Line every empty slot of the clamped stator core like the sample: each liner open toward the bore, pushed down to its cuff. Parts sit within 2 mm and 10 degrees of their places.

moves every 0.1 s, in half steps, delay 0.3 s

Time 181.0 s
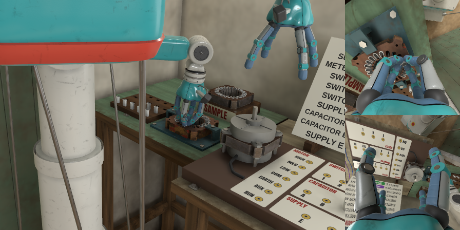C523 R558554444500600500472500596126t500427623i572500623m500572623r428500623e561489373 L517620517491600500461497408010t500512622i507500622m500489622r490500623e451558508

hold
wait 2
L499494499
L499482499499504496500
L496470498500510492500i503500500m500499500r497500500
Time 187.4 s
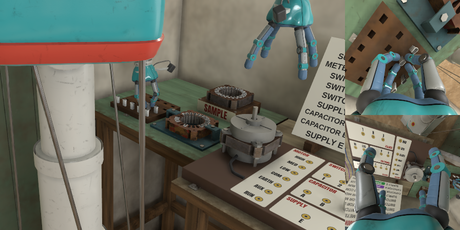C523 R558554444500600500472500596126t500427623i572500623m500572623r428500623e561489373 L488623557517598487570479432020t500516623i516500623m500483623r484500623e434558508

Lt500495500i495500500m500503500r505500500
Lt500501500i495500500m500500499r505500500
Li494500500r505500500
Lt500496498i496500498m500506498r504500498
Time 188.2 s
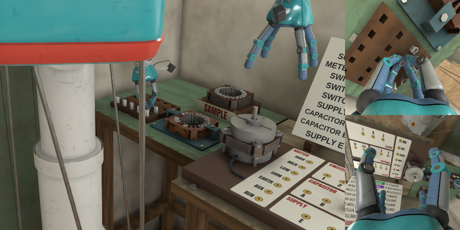C523 R558554444500600500472500596126t500427623i572500623m500572623r428500623e561489373 L488623557517598487570479432013t500512623i509500625m500486623r491500624e434558508

L500456500e486498505
L504450496i496500498r504500498
L512452489501500501500
L534470472503500503500
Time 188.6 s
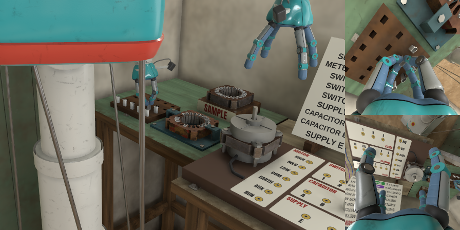C523 R558554444500600500472500596126t500427623i572500623m500572623r428500623e561489373 L488621557517598487570479432010t500511623i508500623m500487623r491500623e434558508

L556488454504500504500
L574496438503502506500
L582498430504502507500
L576498435505500506500
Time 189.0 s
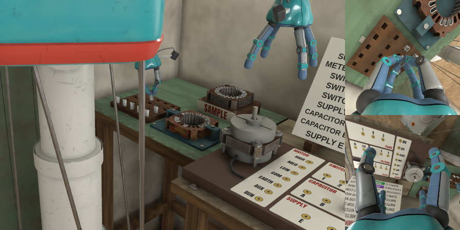C523 R557554444500600500472500596126t500427623i572500623m500572623r428500623e561489373 L491612554516598489570481432010t500511623i508500623m500487623r491500623e433558508

L565498446504500504500
L543502464
L521506481501500501500
L506510492t500495498i496499498m500508497r504499498
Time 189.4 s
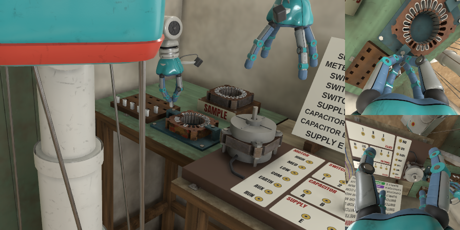C523 R558554444500600500472500596126t500427623i572500623m500572623r428500623e561489373 L508612541511599492571486431010t500511623i508500623m500487623r491500623e444560502

L500510497
hold
hold
hold
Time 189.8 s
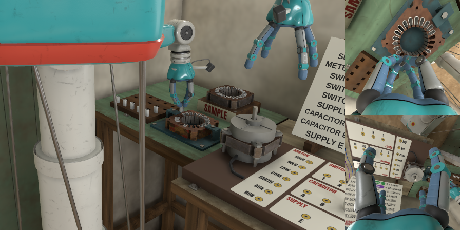C523 R558554444500600500472500596126t500427623i572500623m500572623r428500623e561489373 L514613536510599493571488431010t500511623i508500623m500487623r491500623e448561499

hold
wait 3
L499502499507500507500t500489494i489499494m500515491r511499494
L500504497513502515500t500482489i479499486m500525483r521499486
L501506499t500477484i472499478m500532475r528499478
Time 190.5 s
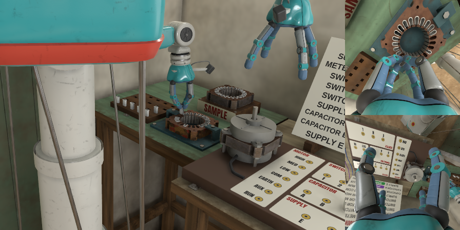C523 R558554444500600500472500596126t500427623i572500623m500572623r428500623e561489373 L514614536510599493571488431010t500511624i509500623m500487623r491500623e448561499

L500508500503500503500r528499478
L497512500t500478484i474499480r528499479
L496518496i475499480r527499479
L496522496i475499480r527499479
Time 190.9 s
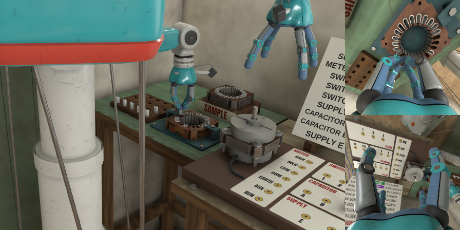C523 R558554444500600500472500596126t500427623i572500623m500572623r428500623e561489373 L514616536503600499571497430008t500509623i507500622m500488623r492500622e450560499

L494528497
Lt500479485i473500478m500530478r528500477
L494520500
L493518498
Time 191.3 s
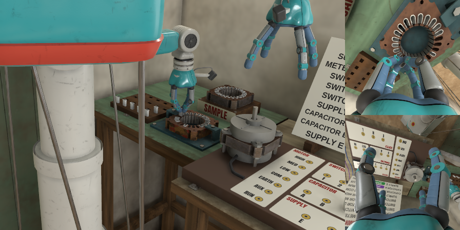C523 R557554444500600500472500596126t500427623i572500623m500572623r428500623e561489373 L514617536504600500571497430007t500509623i506500621m500489622r492500622e450560499

hold
hold
hold
hold
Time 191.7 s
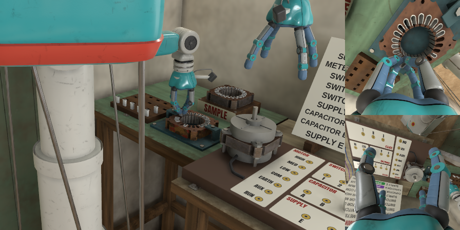C523 R557554444500600500472500596126t500427623i572500623m500572623r428500623e561489373 L514619536504600500571497430007t500509623i505500621m500489622r492500622e450560499

L496506501493504501500t500475481i470500473m500534472r533500472
L499498501486508502500t500476482i471500474m500533474r532500473
L499496501t500491495i488500493m500513493r513500493
L499496501t500501500i501500500m500499500r499500500
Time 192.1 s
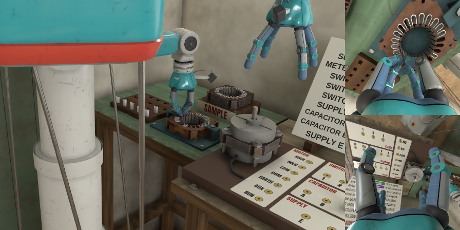C523 R557554444500600500472500596126t500427623i572500623m500572623r428500623e561489373 L514619536504600500571497430007t500509623i506500621m500489622r492500622e450560499

L497496500499500499500t500502500i502500500m500498500r498500500
Lt500503500i503500500m500497500r497500500
Lt500503499i503500499m500497499r497500499
hold
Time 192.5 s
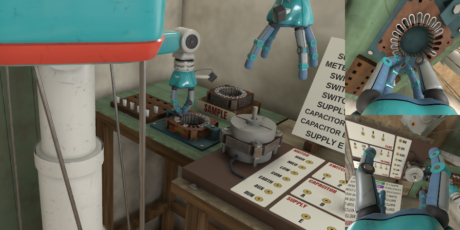C523 R558554444500600500472500596126t500427623i572500623m500572623r428500623e561489373 L514619536502600493569493428009t500510623i506500622m500488623r491500623e452560501

Lm500499500
Lt500501500i504500501m500501500r498500500
Lt500501501i504500502m500501501r498500501
L500494500t500501501i504500502m500500501r498500501
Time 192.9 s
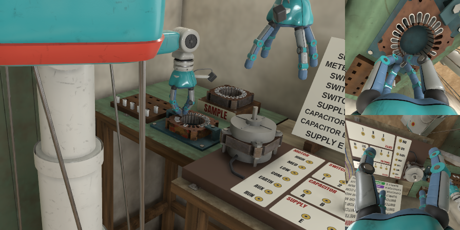C523 R558554444500600500472500596126t500427623i572500623m500572623r428500623e561489373 L514619536503600493569493428016t500514623i510500621m500485622r488500622e451560501

L499480499504498502500
L499468499508496503500t500501500i502500501
L497470497511494503500
L497478497511498503500t500495500i496500500m500504500r503500500
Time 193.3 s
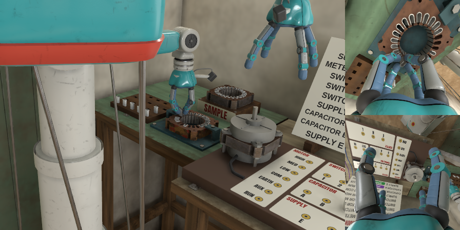C523 R558554444500600500472500596126t500427623i572500623m500572623r428500623e561489373 L514618536503600493569493428017t500515623i514500623m500485623r485500622e451560501

L499488499508520503500t500495500i495500500m500505500r504500500e490498512
L499494501504546502500t500495500i495500500m500505500
L497498503500570500500t500495500i495500500m500505500r504500500
L499500501499584501500t500495500i495500500m500505500r504500500
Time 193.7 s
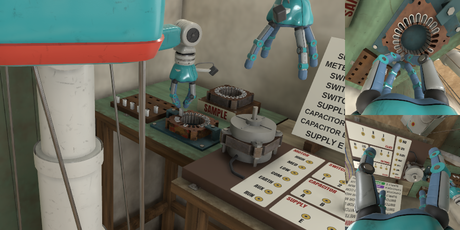C523 R558554444500600500472500596126t500427623i572500623m500572623r428500623e561489373 L514613536501600501569500428015t500514623i514500623m500486623r486500623e451560499

L499502499499578501500t500495500i495500500m500505500r504500501
L499502499500560500500t500495500i494500500m500506500r505500501
L497504500500534500500t500495499m500506499r505500500
L499504501500512500500t500497498i496500498m500503498
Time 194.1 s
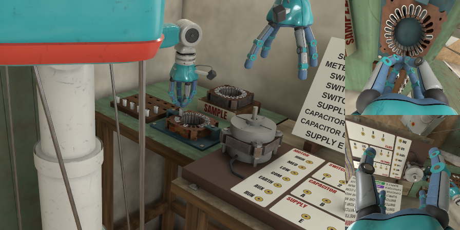C523 R558554444500600500472500596126t500427623i572500623m500572623r428500623e561489373 L514613536500600502523502403004t500508624i509500624m500491624r490500623e447559507

L499508499t500493497i490500495m500509496r509500496
L496512498
L494514497t500493497m500509496
L493520498t500487492i482500489m500518489r518500489
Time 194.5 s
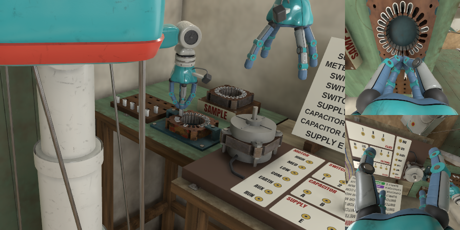C523 R558554444500600500472500596126t500427623i572500623m500572623r428500623e561489373 L514614536500600502502502400001t500507624i508500625m500492624r492500625e446558511

L493526498t500473479i464500468m500536468r536500468
L492532500t500464463i455500442m500544442r544500443
L492534500t500463461i455500439m500544439r543500440
L493536498
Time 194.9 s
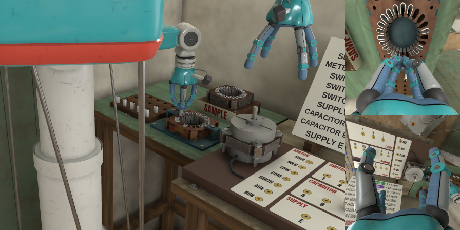C523 R557554444500600500472500596126t500427623i572500623m500572623r428500623e561489373 L514615536501600502502502400000t500505624i506500624m500494624r493500624e446558511

L496536496t500465463r543500441
L496534496i456500441m500543440
L497530494
L497530494
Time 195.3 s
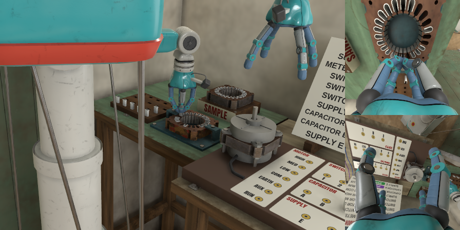C523 R557554444500600500472500596126t500427623i572500623m500572623r428500623e561489373 L514619536501600502502502400000t500503623i505500623m500495623r494500623e446558510

hold
Lr543500442
hold
hold
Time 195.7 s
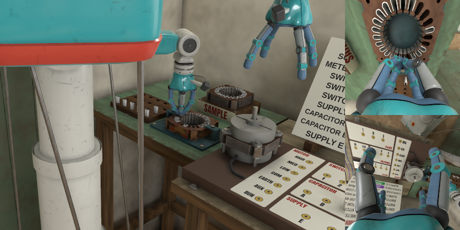C523 R557554443500600500472500596126t500427623i572500623m500572623r428500623e561489373 L514620536500600503502503400000t500504623i505500623m500495623r494500623e446558510

L497516494
L496500496t500466464i456500442m500543441r543500443
L494480497497498500500t500474476i463500460m500537460r536500461
L492462500499492499500t500494492i486500487m500514487r514500487
L480468513499476499500t500510500i508500499m500491499r492500499
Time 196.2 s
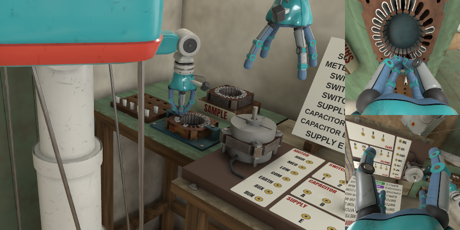C523 R557554444500600500472500596126t500427623i572500623m500572623r428500623e561489373 L514620536500600503502503400000t500504623i505500623m500495623r495500623e446558510

L463486528499458499500t500512501i511500500m500489500r490500500e478500496
L449498542500438497500t500510502e471502489
L438500551501426499500e471506483
L438504548500428500500i503500501r497500501
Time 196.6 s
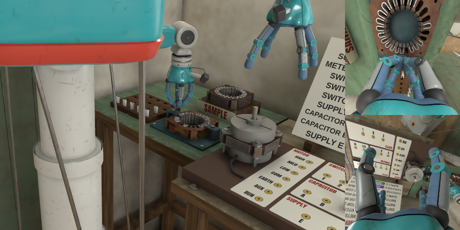C523 R557554444500600500472500596126t500427623i572500623m500572623r428500623e561489373 L510615538500600501514501401003t500508621i508500622m500492622r491500621e444558510

L447508540499438499500
L466508525500458497500
L482506513501478499500
L491502505
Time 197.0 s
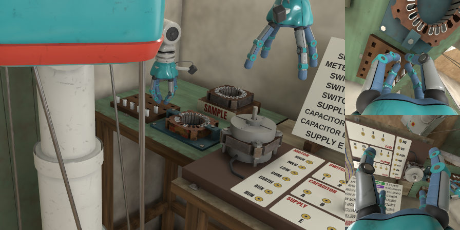C523 R557554444500600500472500596126t500427623i572500623m500572623r428500623e561489373 L497616549501600501565500424019t500516623i516500623m500484623r484500623e438559506

hold
hold
L500496500
hold
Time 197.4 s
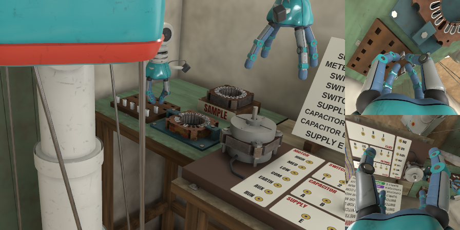C523 R558554444500600500472500596126t500427623i572500623m500572623r428500623e561489373 L495617551502600502572500431019t500516623i516500623m500484623r484500623e437559505

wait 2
L500516500500500503500
L499532499
L500532497
L499522499t500496500i495500500m500504500r504500500
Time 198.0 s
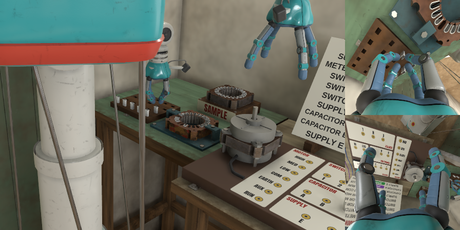C523 R558554444500600500472500596126t500427623i572500623m500572623r428500623e561489373 L495617551501600502572500431019t500516623i516500623m500484623r484500623e437559505

Lt500495500m500505500r505500500
Lt500495500i494500500
Lt500495500i494500500m500505500r505500500
L499498499t500500499i494500500m500501500r505500500
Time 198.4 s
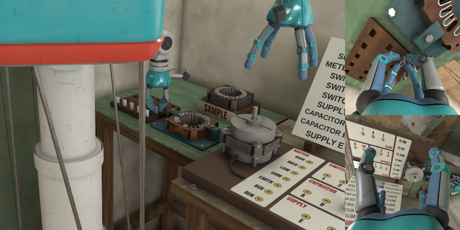C523 R558554444500600500472500596126t500427623i572500623m500572623r428500623e561489373 L495624551500600502572501431016t500515623i515500624m500485623r485500623e439560505

Lt500500499i494500499r505500500
Li493500499r501500500
Lt500495498i495500497m500507497r505500497
Lt500494498i495500496m500508496r506500496
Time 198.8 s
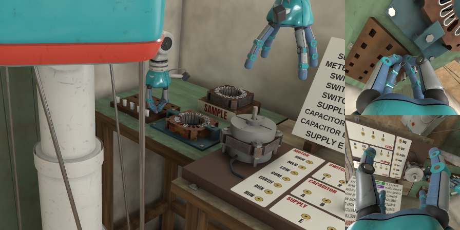C523 R558554444500600500472500596126t500427623i572500623m500572623r428500623e561489373 L495624551500600502572501431012t500512624i509500624m500487624r490500624e439560505

L500494500r507500496
L500488500m500507497
L500472500i495500498
L499458499
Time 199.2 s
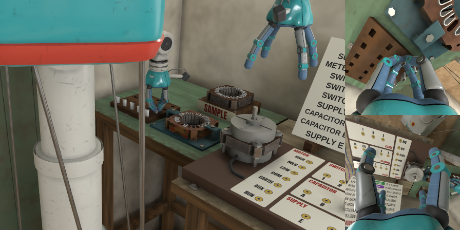C523 R558554444500600500472500596126t500427623i572500623m500572623r428500623e561489373 L495624551500600502572501431010t500511623i508500623m500488624r490500623e439560505

L504450496500502500500
L510452488500506500500
L530468467500514500500
L548488446500524500500
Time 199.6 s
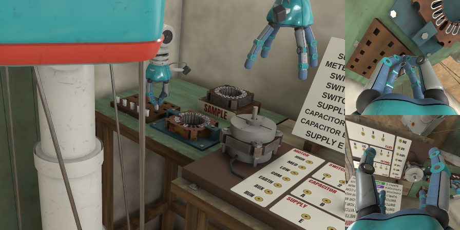C523 R558554444500600500472500596126t500427623i572500623m500572623r428500623e561489373 L495617551500600502572501431010t500511623i508500623m500488624r490500623e438560505

L564498428500532500500e527502488
L572498418500536500500e535502487
L573498414500536500500e543502485
L572498415500536500500
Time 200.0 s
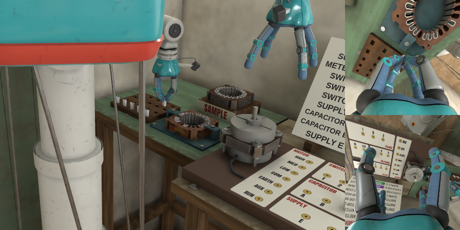C523 R558554444500600500472500596126t500427623i572500623m500572623r428500623e561489373 L503612542501600502562501422010t500511623i508500623m500488624r490500623e440560503

L566498424500534500500
L555498436500528500500
L536502459500518500500
L518506478500510500500
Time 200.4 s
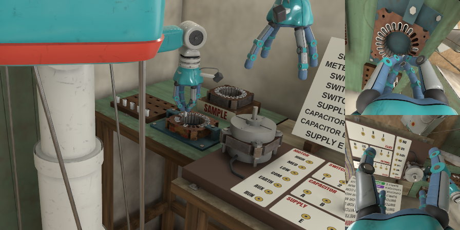C523 R558554444500600500472500596126t500427623i572500623m500572623r428500623e561489373 L519612524501600502539502408010t500511623i508500623m500488624r490500623e448560500

L506508492
L500508497
hold
L497500500
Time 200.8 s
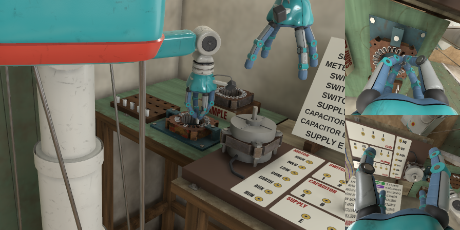C523 R558554444500600500472500596126t500427623i572500623m500572623r428500623e561489373 L526613516500600502527502404010t500511623i508500623m500488624r490500623e455560498

hold
hold
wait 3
L500500503499492501500t500491496i488500493m498514493r514500492
L500504503500486503500t500484491i478500485m499524485r524500484
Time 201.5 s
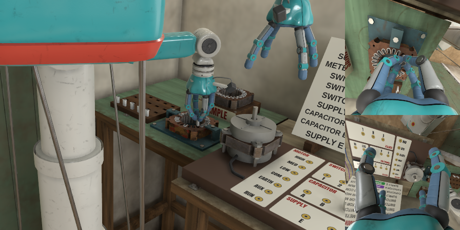C523 R558554444500600500472500596126t500427623i572500623m500572623r428500623e561489373 L526615516501600502527502404010t500511623i508500623m500488624r490500623e455560498

L501506501t500479486i471500477m499531477r531500475
L500506500i472500477m499531477
L497512500m499530477
L496518498i473500478m499530477
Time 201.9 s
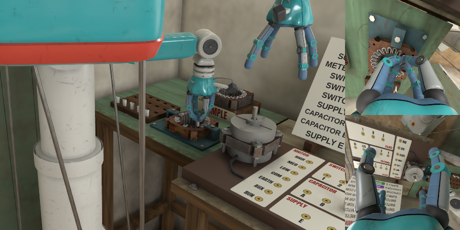C523 R558554444500600500472500596126t500427623i572500623m500572623r428500623e561489373 L526616517499600502533502406008t500510623i506500623m500489623r491500623e456560497

L494522497m498530477
L493528498m498530478
L494526500500498503500m498530478
Lt500479486i472500477m500530477r529500477
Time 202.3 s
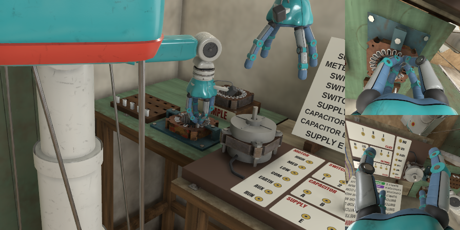C523 R557554444500600500472500596126t500427623i572500623m500572623r428500623e561489373 L526618517500600502533502406007t500510623i506500622m500490623r491500623e456560497

hold
hold
hold
hold
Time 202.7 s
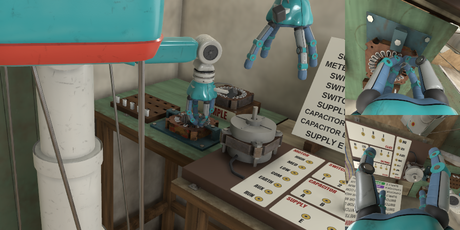C523 R557554444500600500472500596126t500427623i572500623m500572623r428500623e561489373 L526619517499600503534503406007t500510623i505500622m500490623r491500622e457560497

hold
L494506500496500496500t500471476i464500461m500539461r538500461
L497500500495498491500t500473478i465500465m500537465r537500465
L499498501496498493500t500490494i485500491m500516491r515500491
L500498500499498496500t500501500i501500500m500499500r499500500
L500498500t500502500i502500500m500498500r498500500
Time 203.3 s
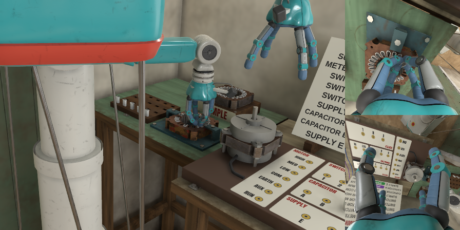C523 R558554444500600500472500596126t500427623i572500623m500572623r428500623e561489373 L526619517502600501534500406007t500510623i505500622m500490623r491500622e456560497

Lt500503500i503500500m500497500r497500500
Lt500503500i503500500m500497500r497500500
Lt500503500i503500500m500497500
Lt500501500m500498500
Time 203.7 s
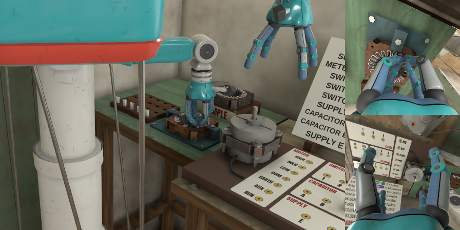C523 R558554444500600500472500596126t500427623i572500623m500572623r428500623e561489373 L526619517504600500535499406012t500512623i507500622m500487623r489500623e455560496

Li505500500r499500500
Lr499500500
Lt500501500i505500501r498500500
L499496499
L499492499
